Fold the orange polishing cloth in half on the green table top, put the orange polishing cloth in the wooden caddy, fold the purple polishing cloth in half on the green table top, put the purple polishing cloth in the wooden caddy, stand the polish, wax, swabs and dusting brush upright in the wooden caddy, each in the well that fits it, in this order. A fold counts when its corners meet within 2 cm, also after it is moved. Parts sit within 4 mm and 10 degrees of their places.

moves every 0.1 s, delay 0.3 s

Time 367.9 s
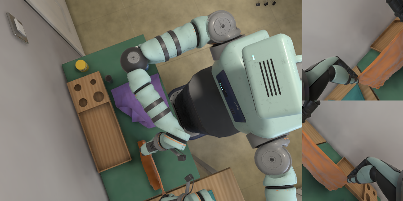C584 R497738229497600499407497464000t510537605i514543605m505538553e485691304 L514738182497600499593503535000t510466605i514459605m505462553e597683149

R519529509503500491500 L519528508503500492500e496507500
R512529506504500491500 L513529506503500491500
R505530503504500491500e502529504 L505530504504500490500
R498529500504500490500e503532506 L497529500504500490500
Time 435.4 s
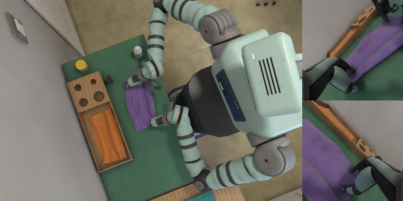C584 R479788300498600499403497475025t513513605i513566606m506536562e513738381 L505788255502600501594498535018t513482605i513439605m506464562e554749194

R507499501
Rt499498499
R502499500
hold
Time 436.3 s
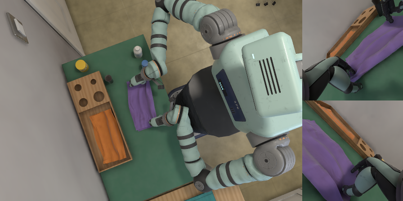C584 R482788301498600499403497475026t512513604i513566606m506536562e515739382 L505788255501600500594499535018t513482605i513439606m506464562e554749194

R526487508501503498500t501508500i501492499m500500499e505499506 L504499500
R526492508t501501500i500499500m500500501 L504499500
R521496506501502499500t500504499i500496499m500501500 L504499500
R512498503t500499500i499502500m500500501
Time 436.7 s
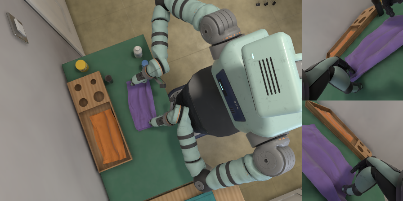C584 R485782302498600499403498476023t512514604i513564605m506536562e515738383 L506789255501600500594498535018t513482605i513439605m506464562e554750194

R504498500500500499500 Li500501501
hold
Li500502500
R502500500t500499500
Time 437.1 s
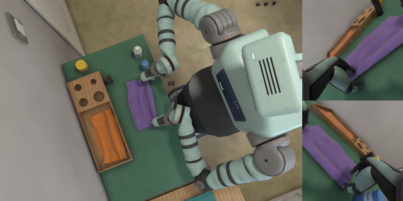C584 R494781305500600500402500479017t513518604i513560605m506537562e518739385 L507788256501600500594498535018t513482605i513439605m506464562e555750194

R505507500500500502500
R507514501500500504500
R506517501 L502500499499501503500
R503515500 L502500499498501506500
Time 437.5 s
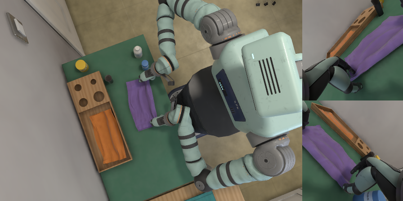C584 R494781305501600500402501478020t513517604i513562605m506536563e518738385 L507788255501600500594498535018t513482605i513439605m506464562e555750194

R501508499 L502499499498501504500
Rt500503500i500498500 Lt500497500i500503500
R500499499t500505500i500496500 L500499499t500495500i500505500
R499499499 L499499499i500505500
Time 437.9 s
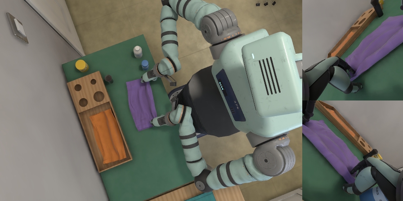C584 R496788305497600500402497478020t513516604i513562605m506536563e522741385 L507789255497600499594503534018t513482605i513440605m506464562e555750193

R499499499t500504500i500496500 L498499499t500495500i500505500
R498499499t500504500i500496500 L498499499t499495500i500505500
R498499499t500504500i500496500 L498499499t500496500i501505500
R498499499t500504500i500496500 L499499498t500495500i501506500
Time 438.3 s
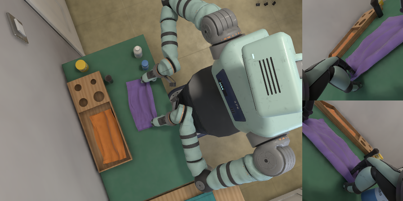C584 R495789305497600500402497478015t513520604i513559605m506536563e522742385 L506789255496600498594504534013t513479605i513443605m506464562e555750193

R498499499t500504500i500496500 L499499498t500495500i501506500
R499499499t500504500i501496500 L499499499t500495500i501506500
R499499499t500504500i501496500 L499499499t500495500i501507500
R498499499t500504500i501496500 L499499499t500495500i501507499
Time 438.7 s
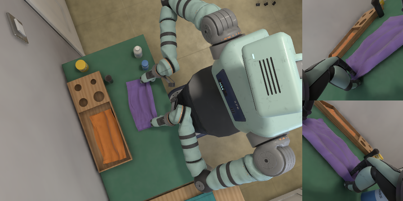C584 R494789305497600500402497478009t513524604i513555605m506536563e521741385 L505789255496600498594504534005t513474605i513449606m506464562e555750193

R498499499t500504500i500496500 L498499499t500495500i501507499
R499499499t500505500i500496500e496497499 Lt500493500i501507498
R499499499t500505500i500496500 L499500499t500494498i500505498
R498499499t500505500i501496500 L500500499t500489496i501509497m500500499
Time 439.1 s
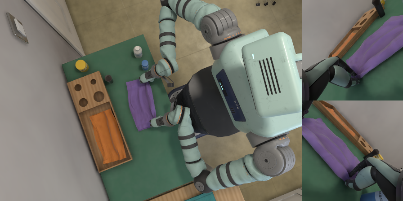C584 R493789305497600500402497478003t513528605i513550605m506536563e521741385 L504788254496600498594504534000t513469605i514454606m506464562e554749193

R499498499t500506500i501495500 L500499499t501484494i502514495m500500497
R500497499t500504499i501495499 L500498499t501483494i502514494
Rt500502499i501494499 Lm500500497
Ri501494498 Lm500500497
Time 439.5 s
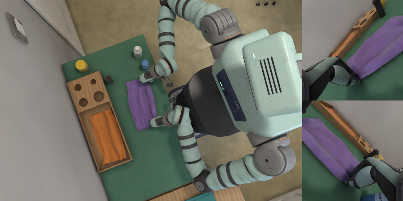C584 R492789305497600499402497478000t513530605i514547606m506536563e520740385 L504788254496600498594504534000t513470606i514457605m506464562e554749193

hold
R501497499 L501496499i497512495m500500497
R499490499 L500490499e496496498
R497483499 L498483498m500500498
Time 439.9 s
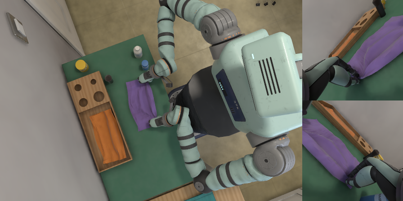C584 R491788304497600500402497478000t513531605i514543606m506536563e519740384 L503788254496600498594504534000t512469605i520459605m506463558e554749193

R496481499 L497481498m500500498
R497483499i500497499 L497483498m500499498
R499490499 L499489499
Rt500506498i500498499
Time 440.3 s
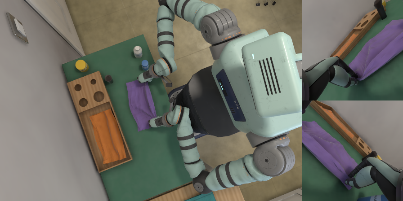C584 R491785304497600499402497478000t513530605i515542605m506536563e518739384 L503784254496600498594504534000t507468605i514458605m506463555e553748192

Rt501511497i501494498m500500498
Rt501514495i502490496m500500497
hold
R501498500m500500497
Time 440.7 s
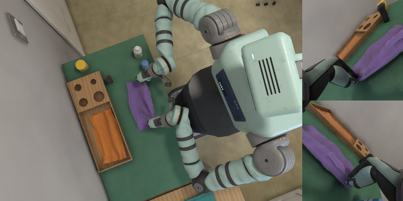C584 R490780304497600500402497478000t513531605i514543605m506536563e517738384 L502780253496600498594504534000t507468605i514458605m506462553e552747193

Rm500500497
hold
Rm500500497
R499494498500499500500 L499494498
R494485495500497500500m500500497 L495486496501502499500
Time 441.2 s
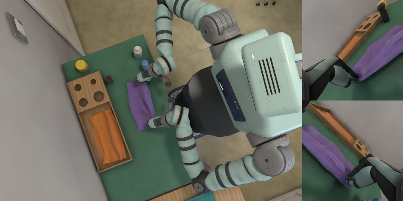C584 R489780304497600500402497478000t513532605i515543605m506536558e517738384 L502780253496600498594504534000t507468605i514458605m506462553e552747193

R489477493500496499500 L492478494501503499500e491487493
R485472491500496499500m500501498 L489473493501502499500e489484493
R483470490501496500500 L487471492501502499500
R482469490500497501500m500501499 L487471491500501500500
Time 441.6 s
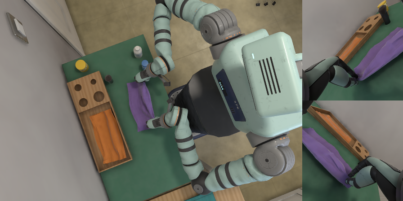C584 R487776303498600499403498476000t513532605i515543605m506536555e515737384 L500776253497600499595503532000t507468605i514458605m506462553e551746192

R481470489499497502500 L487471491499500502500
R480470489499497503500 L486470491499499503500
R483473490499498503500 L487473491499498503500
R487479492499499503500 L490479493499499503500
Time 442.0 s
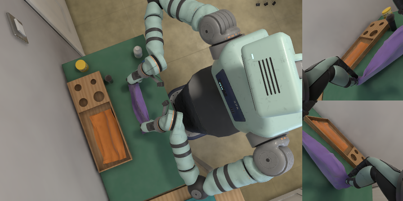C584 R479764299498600499405498470000t513532605i515543605m506538553e507731381 L494764249498600500595502530000t507468605i514458605m506462553e547739190

R492487494 L494487495499499502500
R497493497 L499494498
R501497499500500501500
hold
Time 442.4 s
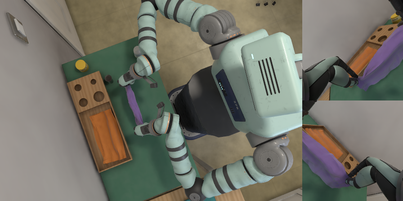C584 R472754295494600498406494468000t513532605i515543605m506538553e501726377 L488754246494600498595507532000t507468605i514458605m506462553e543734189

hold
R501499500
hold
hold
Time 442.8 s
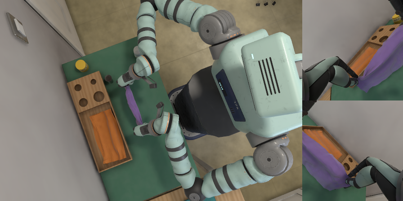C584 R471753294493600498406493468000t513532605i515543605m506538553e500725376 L488754246493600498594507532000t507468605i514458605m506462553e542733189

hold
hold
hold
hold
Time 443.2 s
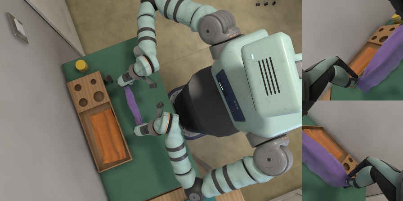C584 R471753294493600498406493468000t513532605i515543605m506538553e500725376 L488754246493600498594507532000t507468605i514458605m506462553e542733189

hold
hold
hold
hold
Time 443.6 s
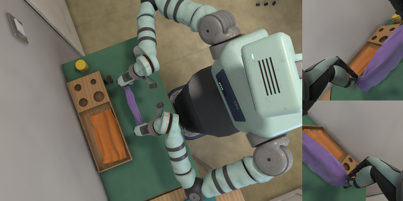C584 R471753294493600498406493468000t513532605i515543605m506538553e500725376 L488754246493600498594507532000t507468605i514458605m506462553e542733189

hold
hold
hold
hold
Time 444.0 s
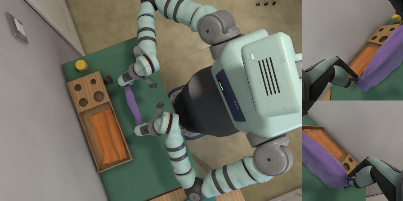C584 R471753294493600498406493468000t513532605i515543605m506538553e500725376 L488754246493600498594507532000t507468605i514458605m506462553e542733189

hold
hold
hold
hold
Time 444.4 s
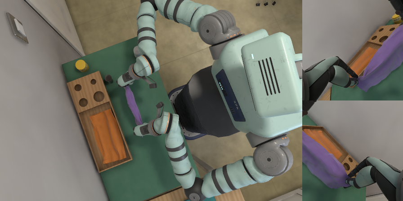C584 R471753294493600498406493468000t513532605i515543605m506538553e500725376 L488754246493600498594507532000t507468605i514458605m506462553e542733189

hold
R496492492501499497500 L496500492501499498500
R490485483501497495500 L491501484502498496500
R486486477501497496500 L488502479502498496500
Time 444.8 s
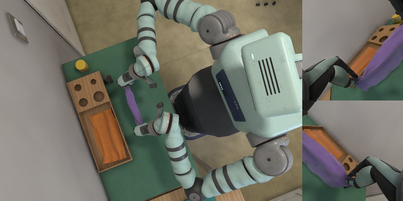C584 R471753294493600498406493468000t513532605i515543605m506538553e500725376 L488754246493600498594507532000t507468605i514458605m506462553e542733189

R485491475501498497500 L487502477501499497500
R486495477 L489501479
R489497482500500500500 L492500483
R495498491 L496499491500500500500
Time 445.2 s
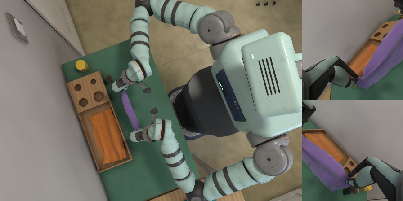C584 R466749287499600500406499465000t513532605i515543605m506538553e495723369 L483755239499600500594501535000t507468605i514458605m506462553e543732186

R502499498 L501499498
R511505504499500503500 L510503503499500503500
R521511508498500506500 L518509507498500506500
R529515511497500508500 L524514509497500508500
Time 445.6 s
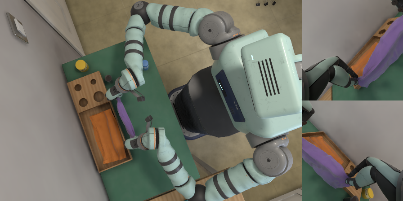C584 R462749281500600500407500464000t513532605i515543605m506538553e491723361 L480756233500600500594500535000t507468605i514458605m506462553e545731183

R534519513496500509500 L528517510497500508500
R535523513496500509500 L529519510497500509500
R532525512497500509500 L528521510496500509500e516518501
R530526511497500509500 L526523510496500509500e515516502
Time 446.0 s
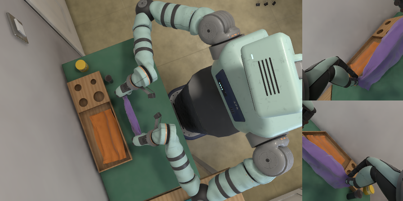C584 R471755284491599496407490465000t513532605i515543605m506538553e495728366 L487761236490599497593510535000t507468605i514458605m506462553e549736182

R530527510497500509500e527517516 L525523509497500510500e516516503
R529528510497500510500e527515515 L525523509497500510500e516515503
R527528510497500510500e527513514 L524523508496500509500e514513505
R523526509496500508500e523510511 L520521507497499508500e511512505
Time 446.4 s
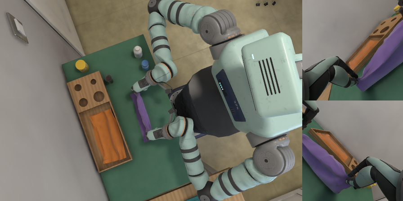C584 R485766289477597491409475466000t513532605i515543605m506538553e507738375 L498771240476597491591525534000t507468605i514458605m506462553e557744183

R519524507497500508500e519508508 L517519506497500507500e509510505
R517524506497500507500e517508505 L515519505497500506500e509509505
R517522506497500506500e515507504 L515517505498500506500
R516515506499500505500e513506503 L515512505499500504500
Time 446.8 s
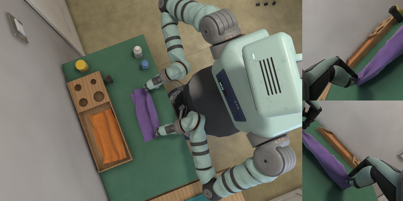C584 R495779293464592486414462467000t513532605i515543605m506538553e519744381 L507781244463592487586539533000t507468605i514458605m506462553e563751185

R514507505e510504503 L514506505499500502500
R509502503e505501502 L509502503
hold
hold
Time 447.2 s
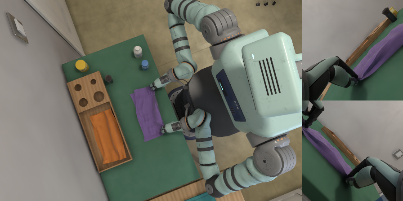C584 R502787296457589484417454468000t513532605i515543605m506538553e526747383 L513787246456589484583547531000t507468605i514458605m506462553e567755187

hold
R501499500499500501500 Li502512495
Rt500506498i499496498m500500502 Lt506492498i501505498m500500502
R501498500500500500500t500495499i498508500m500499506 Lt506504500i499492501m500501506
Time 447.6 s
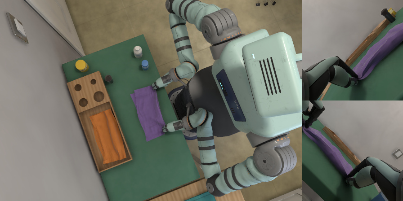C584 R503788296457589484417454468000t513532605i515543605m506538553e527747383 L515788246456588484583547531000t507468605i514458605m506462553e568756188

Rt500487500i498516500 Lt505513500i498482501
Rt501485500i499517500 Lt505515500i498482500m499500505
Rt500488500m500500502 Lt503515499i499487499m499500505
Rt500489501i500505500m500500502 Lt503515500i500495499m500501503
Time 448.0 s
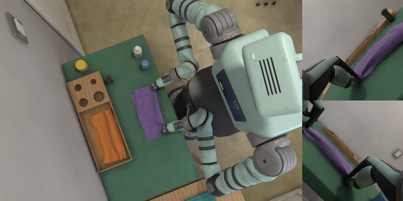C584 R503788296456588483417453469000t513530604i514546605m506537557e527747383 L515788246456588483583547531000t509469605i514454606m506463557e568756188

Rt500489501m500500504 Lt502515501m500500502
Rt500488501 Lt502514501
Rt500487501 L502500501t502514501
R502499500t500487502 L502499501t502515501
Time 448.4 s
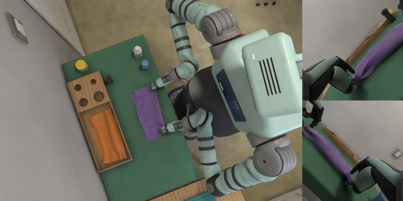C584 R503787296456588483418453469012t513524603i513561605m506537560e527747383 L515787246456588483583547531013t513477602i513439605m505464562e568756188

R502498500t500486502 L502498501t501515502
R502498500t499487502 L501498500
R502497500t499487501 L501497500t500512502
R502494500t499488501 L501494500t499511502
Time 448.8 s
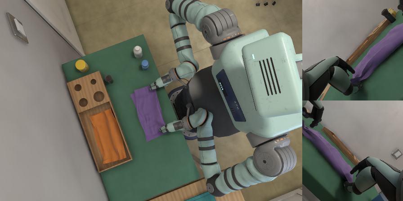C584 R503787296456588483418453469015t513521603i513561605m506537563e527747384 L515787246456588484583547531018t514481603i513439605m505463562e568756188

R500486500501500499500 L500486500t499509501
R497478499501500497500t500495500 L499478499501500498500t499504501
R494481496503500493500t501506500e501502499 L496482498503500493500t499493500e497497499
R493489491504499489500t501509500e541528493 L493490498504500489500t499490499e495496499
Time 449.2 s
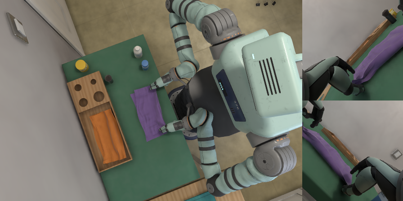C584 R503785296457588483417453469026t512510605i513561605m506537563e527747384 L515785246456588484583547531027t514491605i513439605m505463562e569756188

R488494494505500487500t500509500e564541485 L492494498505500486500t499491499e495498501
R485495499506501486500e535530477 L493495498506500484500e495498502
R486497497506501485500e499517474 L492496498507500484500t500497500e494498503
R486498495506500484500 L490498497506499484500e494498504
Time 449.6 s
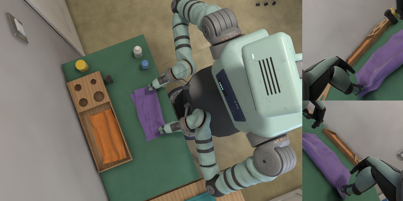C584 R500779294469594487412467466022t513514605i513561605m506537563e534751383 L512779246468594488588534533022t513486605i513439605m505463562e568755187

R488497495506500486500 L491498498505500487500e494499504
R492497496504500490500 L495497499504500491500e495499503
R497498498502500495500 L499498499502500494500
R500498499
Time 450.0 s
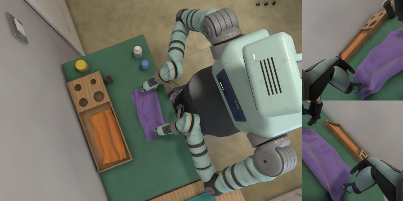C584 R494778293492600497407491465019t512517605i513561605m506537563e539761372 L509778245492600497593508535018t513482605i513439605m505463562e565755189

hold
R501498500500500500500
hold
hold
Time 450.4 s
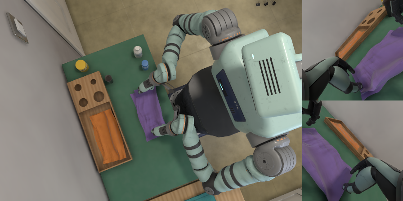C584 R493778292499600499407499465018t512518605i513561605m506537563e536763367 L508778245500600500594500535018t513482605i513439605m505463562e564754190

hold
R495503498 L491502497501500499500
R490507497 L482506493
R490512497500500501500 L484512494501500499500
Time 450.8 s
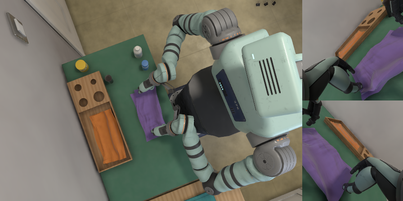C584 R493778292499600499407499465018t512518605i513561605m506537563e536763367 L508778245500600500594500535018t513482605i513439605m505463562e564754189

R494517498 L491516496
R499517500 L497517498
R502515500 L501515500e501499498
R502508500 L502508501e500498498
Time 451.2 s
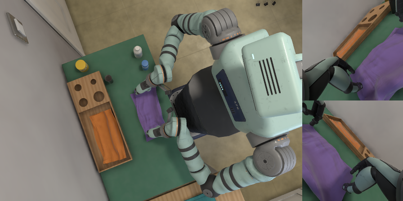C584 R489783291499600499407499465018t512518605i513561605m506537563e534762367 L502783243502600501593498535018t513482605i513439605m505463562e562752188

R501501500
hold
hold
L501499500
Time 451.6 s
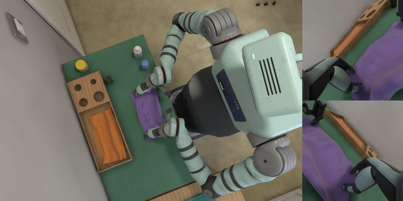C584 R489788291498600499407498465018t512518605i513561605m506537563e535762369 L501788243501600501594498535018t513482605i513439605m505463562e562751187

hold
Rt501501499
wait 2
R500499500
R499499499t500499500 L501499499
R497499497 L500499498
R496499496 L499499498
R495499496 L499499498
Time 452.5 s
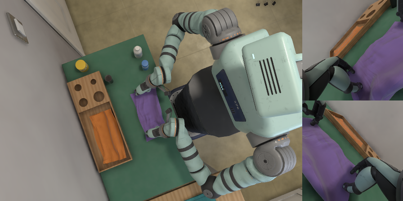C584 R488788291499600499406498465017t513519604i513561605m506537563e535761369 L501788243501600501594498535018t513482605i513439605m505463562e562751187

R495499497 L499499498i499500501
R496499497t499500501 L499499498
R495498496t499501501i499500500 L499499497
R495499496 L499499497
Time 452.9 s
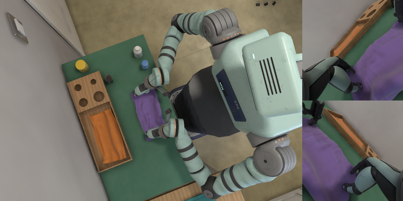C584 R486789290499600499406498465018t513518604i513561605m506537563e533762367 L501788242501600501594498535018t513482605i513440605m505463562e562751186

R496499497t500502500 Li499498500
hold
R500499500t501503499 Li500497500
hold
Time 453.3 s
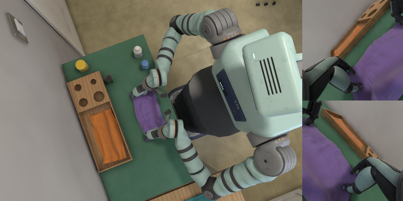C584 R484788288499600499407499465019t512517605i512561605m506537563e532762365 L500788241501600501594498535017t513482605i513441606m505463562e562750186

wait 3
Rt501500500
R501497500 L501498500
R501490500 L501490500
R503482501t500499500 L503482500i500498500
R512480504500501501500 L511480502499500501500i500501500
